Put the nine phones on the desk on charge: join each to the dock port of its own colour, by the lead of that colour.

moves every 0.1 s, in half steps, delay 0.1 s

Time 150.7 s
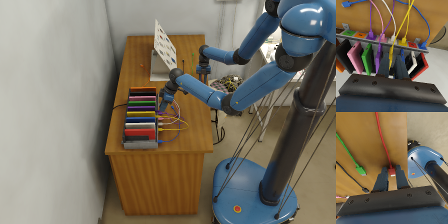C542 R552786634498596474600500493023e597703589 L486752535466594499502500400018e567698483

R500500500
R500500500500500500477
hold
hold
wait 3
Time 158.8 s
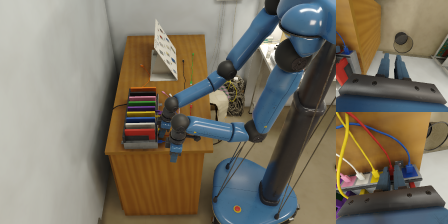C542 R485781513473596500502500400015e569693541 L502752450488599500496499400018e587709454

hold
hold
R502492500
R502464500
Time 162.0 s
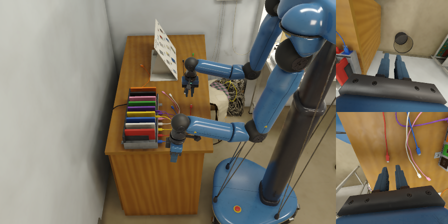C542 R529766581500600507400500504021e608709563 L502752450488599500496499400018e588709454

R507504507
hold
R500500500502500500500
R500500500
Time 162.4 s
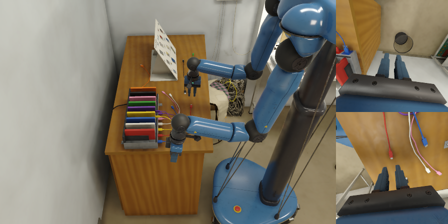C542 R530767583501600507401500510021e608709563 L502752450488599500496499400018e588709454

hold
R500504500
R500530500
R500556498498502500500
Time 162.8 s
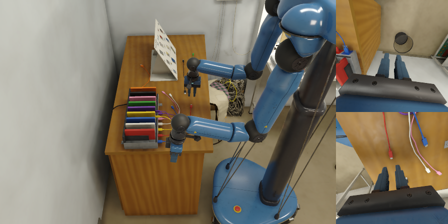C542 R530768583501600508401500510021e608709563 L502752450488599500496499400018e588709454

R500564498498504500500
R500558500
R500546500500502502500
R502534500
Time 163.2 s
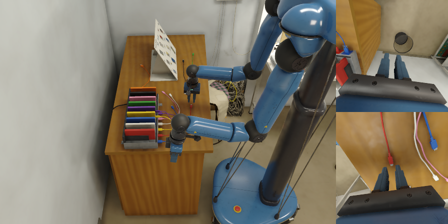C542 R530782583501600507401501512021e607709563 L502752450488599500496499400018e588709454

R502526500
R500518500
R500510500
hold
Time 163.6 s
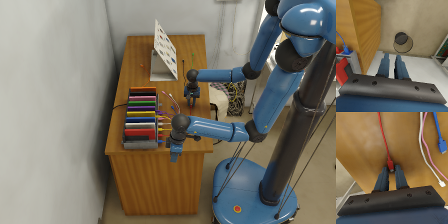C542 R530787583501600507401500513021e606709563 L502752450488599500496499400018e588709454

hold
R500500500500500500479
hold
hold
hold
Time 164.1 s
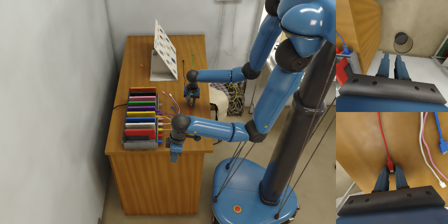C542 R530787583501600507401500513012e606709563 L502752450488599500496499400018e588709454

hold
hold
R502498498
R501490496
R499480494
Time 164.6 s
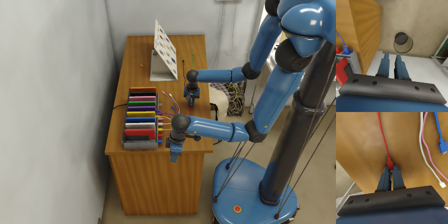C542 R531787583501600507401500513011e606709563 L502752450488599500496499400018e588709454

R498468492
R500464490
R499476494
hold
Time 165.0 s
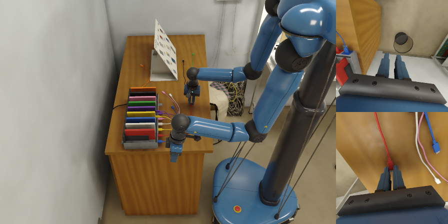C542 R530780581500600507401500513011e608709563 L502752450488599500496499400018e588709454

hold
R500500500
R500496498498498500500 L501500504502500500500
R492482489493488506500 L500500522506504501500
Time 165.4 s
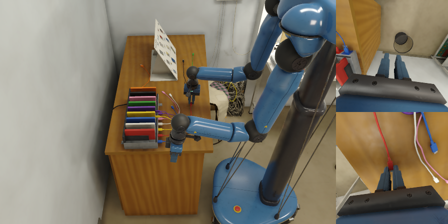C542 R530780581500600506401500512011e608709563 L502752451488599500496500400018e588709454

R482468481487476509500 L501498543511508502500
R479460478486470511500 L503498553513508502500
R479458478484470511500 L503498555515508501500
R481460477484472511500 L503500555515510501500
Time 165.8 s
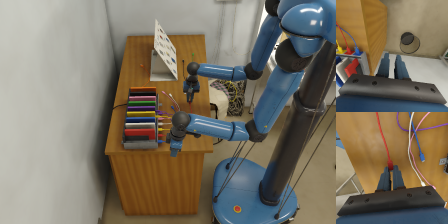C542 R526772576492600495401492492011e609709563 L502752461487599510490509401018e588709454

R481462477484472513500 L502500551513510502500
R480464473484472513500 L502498551513508502500
R479466469485472515500 L502496551515508501500
R477472466486472519500 L504496550515508501500
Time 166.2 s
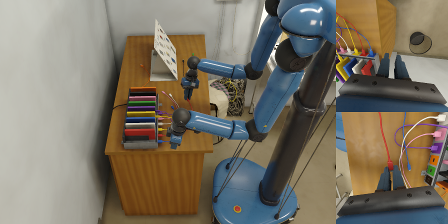C542 R521764570484597481406480473011e608709563 L503752473488597521483518403018e589709455

R476476464486474519500 L504496550513508502500
R474480460486476519500 L504496550513508502500
R471484457486476521500 L504496548513508502500
R470488453486476523500 L504496548513508502500
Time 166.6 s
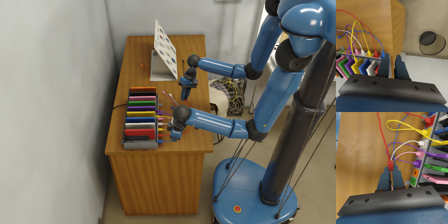C542 R516759562475591467417462458011e608709563 L504751484488595530477527406018e589709456

R471490449486478523500 L504496548515508503500
R471492447486478523500 L505496546515508503500
R471494447485478526500 L505494546513508502500
R473496446483480526500 L505494546511508502500
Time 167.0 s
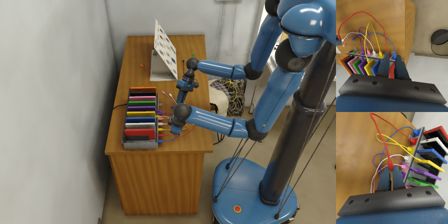C542 R509758550466582453434444450011e608709563 L505750494489591540471536411018e589709456

R472496444483480526500 L505494544511508502500
R474498444485482526500 L505496544513506502500
R476498444482482524500 L505494544513506502500
R478498441483482526500 L507492544513508503500
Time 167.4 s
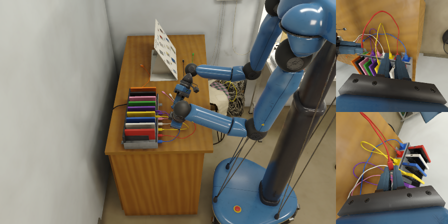C542 R503757538460567438454427450011e606709562 L506749504490587548466543416018e589709457

R480496441483484526500 L507492544513508503500
R484496442485484526500 L506494542511506502500
R489496447486486523500 L506494538511506502500
R496496468491492514500 L505496524
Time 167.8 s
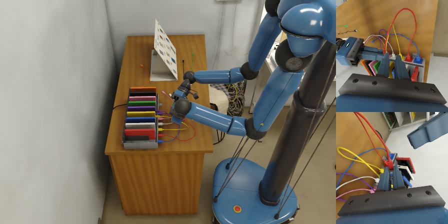C542 R499757525456552426475414455011e603708562 L507748513491582556461549422018e588709458

hold
R500500500
hold
hold
L497518515500498498500
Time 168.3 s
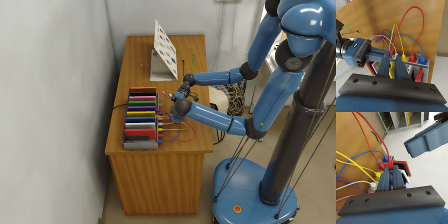C542 R499757524456549425477413456011e602708562 L507747514491582557460549423018e589709458

L493536528
L493538528500498498500
L497530523
L499524516
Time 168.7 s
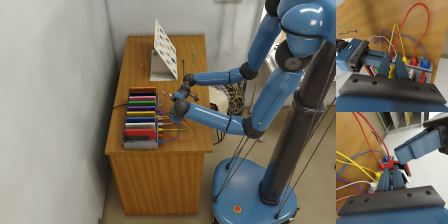C542 R499757524456549425477413456011e602708562 L506754519492582557462550422018e586708459

L500516510
L499508506
hold
hold
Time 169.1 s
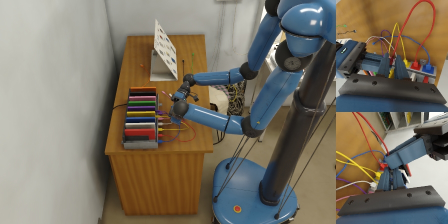C542 R499757524456549425477413456011e602708562 L506757522491582557462550422018e586708460

L500500500498500500482
hold
L500498500500500500500
hold
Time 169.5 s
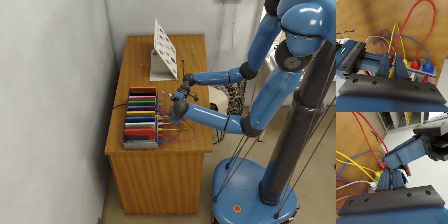C542 R499757524456549425477413456011e602708562 L506757522491582556462549422018e586708460

hold
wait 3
R500498500500500500512
hold
hold
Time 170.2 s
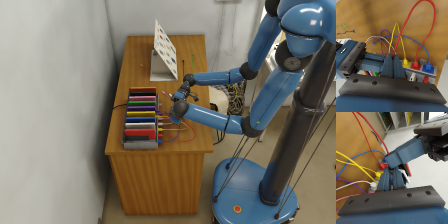C542 R499756524456550425477413456011e602708562 L506757522491582556462549422006e586708460

hold
hold
hold
R509492513
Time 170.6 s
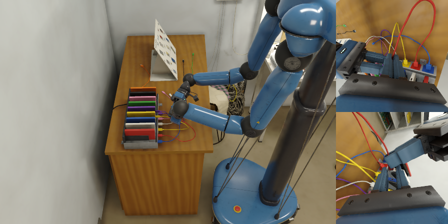C542 R499756524456549425477413456023e602708562 L506757522491582556462549422006e586708460

R522476536
R524474556505502495500 L499498496498498500500
R512486569512506487500 L494496491494494501500
R498500572519510482500 L487496486490492500500
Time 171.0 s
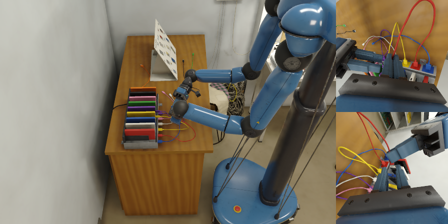C542 R503752533457553427474415454023e606709563 L506757521491583555463548421006e586708460

R487510568524512479500 L485496485488490500500
R484516562526514476500 L485496485486490503500
R484514562526516478500 L487496484486490503500
R487514564527516480500 L486494482486490501500
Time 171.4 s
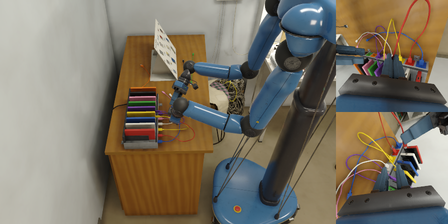C542 R500755548460571442457430444023e601708564 L502756518486588546468540414006e585708461

R487512564525516481500 L486494482488490502500
R488514564525518481500 L485494485488490502500
R489512566527520482500 L485496485488488502500
R489514568527520484500 L484496483486488503500
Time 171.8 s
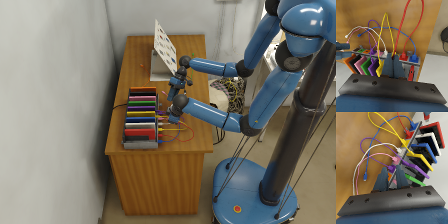C542 R498758562465586462440449439023e595707566 L499755514481591536475532408006e583708462

R490514571528520486500 L484494483486490503500
R492512573528520488500 L484494483486488503500
R493510575528520488500 L484494481487486505500
R494508579529520490500 L481494479485486505500
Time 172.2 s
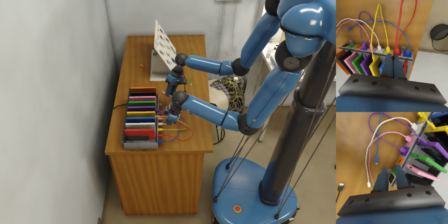C542 R496761578471595486426468441023e590705568 L495754510476594525483521404006e582707463

R497506584531520490500 L481494479485486505500
R500504588531520490500 L481494479485486505500
R502504587531518490500 L479492478483484508500
R501502584529516492500 L479492478483484508500
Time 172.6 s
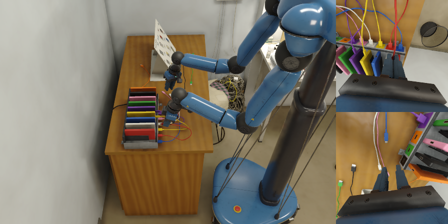C542 R495762597478597511416487448023e584703570 L491753505470595511493509401006e580707465

R502500579529516494500 L483494479485486507500
R503498556522512496500 L489496486491490504500
R503500524510506498500 L495496495
hold
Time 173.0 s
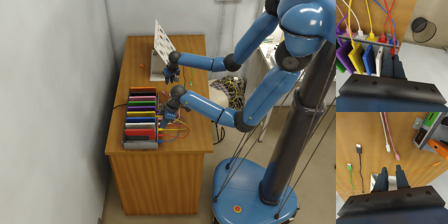C542 R495762611485594530411499455023e581701571 L488752502466594499503500400006e578706466

hold
hold
L500500500
L500514500
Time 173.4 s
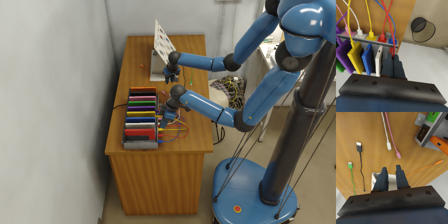C542 R495763611485594530410500456023e581701571 L488752502466594500502500400006e578706466

L500538500
L502552498
L502548500498502502500
L500538500
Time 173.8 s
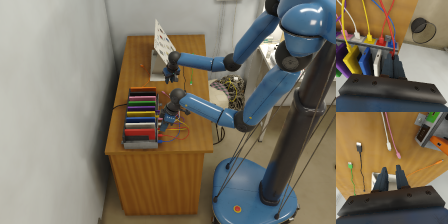C542 R495763611485594530410500456023e581701571 L488760502466594499502500400006e579706465

L500530500500500500500
L498522498
L494514499
L492508500
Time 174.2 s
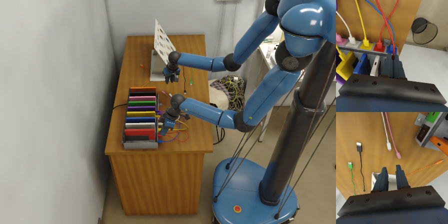C542 R495763611485594530410500456023e581701571 L487766502466594499502500400006e578706466

L492502500
L494500499
L494500501
L494500499500500502500
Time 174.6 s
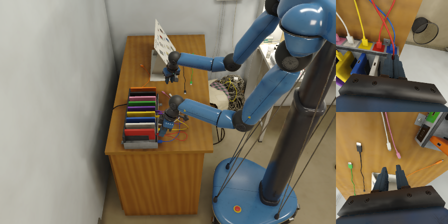C542 R495763611485594530410500456023e581701571 L486767502466594499502500400006e577706466

L492498500
L490498500
L486498501499500504500
R498500500 L480500500
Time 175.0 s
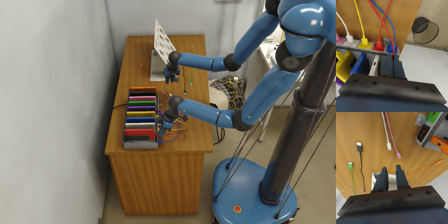C542 R496762611484594530410499456023e581701571 L485767502466594499502500400006e576706467

L475498499501500506500
L473498499
L476500501
L480500500
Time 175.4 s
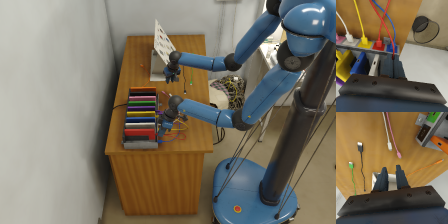C542 R496762611484594530410499456023e581701571 L484767502464593499502500400006e575705467

hold
L488500500
L496500501500500500500
L500500500
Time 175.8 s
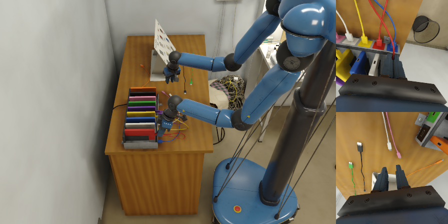C542 R496762611484594530410499456023e581701571 L484767502465594499502500400006e575705467

L504500499500500500500
L504500501
hold
L502500500
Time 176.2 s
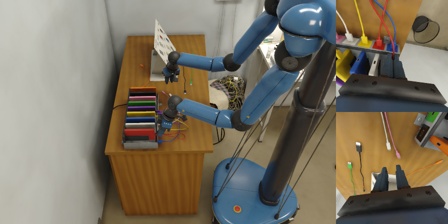C542 R495763611485594530410500456023e581701571 L484767502465594499502500400006e576706467

L498500498
L496500499
hold
hold
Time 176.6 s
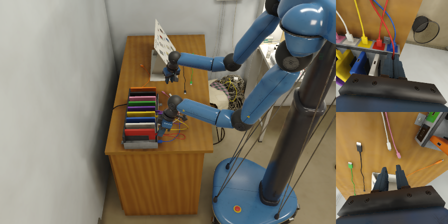C542 R495762611484594530410500456023e581701571 L484767502465594499502500400006e576705467

hold
L498500500500500500512
hold
hold
hold
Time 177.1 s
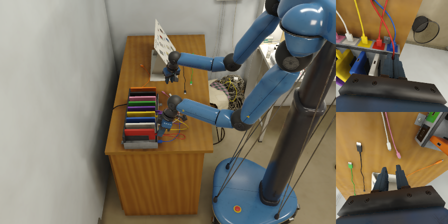C542 R495762611485594530410500456023e581701571 L484767502465594499502500400017e575705467

hold
hold
R502498500500500500497 L504480499
R502500500 L510448500
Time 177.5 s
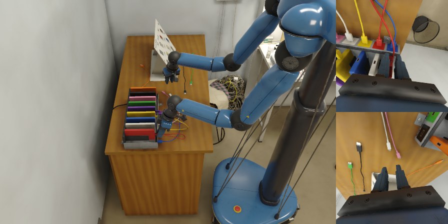C542 R495762611485594530410500456023e581701571 L484767502465594499502500400018e576705467

R500508500 L516432499
R500520500 L516436499
R502522500 L512456500
L506480501
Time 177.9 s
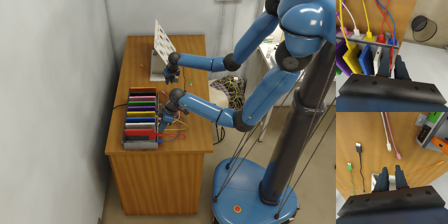C542 R495765611485594530410500456020e581701571 L486753502465594499502500400018e578706466

R500502500500502500500
hold
hold
hold
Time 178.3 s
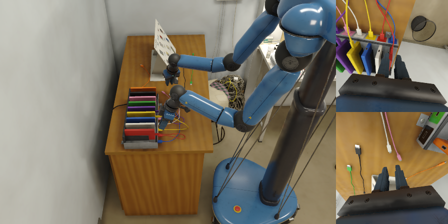C542 R495766611485594530410500456020e581701571 L487752502465594499502500400018e578706466

hold
R502530500
R500560500 L500500500
R500568500502498500500
R500558500
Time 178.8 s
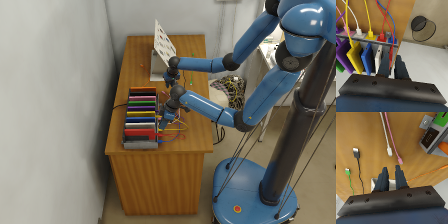C542 R495775611485594531410500456020e578700572 L487752502465594499502500400018e578706466

R500546500
R502534500
R502524500
R502518500
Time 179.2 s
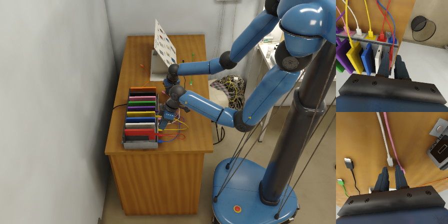C542 R496784611485594531410500456020e575698573 L487752502465594499502500400018e578706466

R500510500
hold
R502504500500500500480
hold
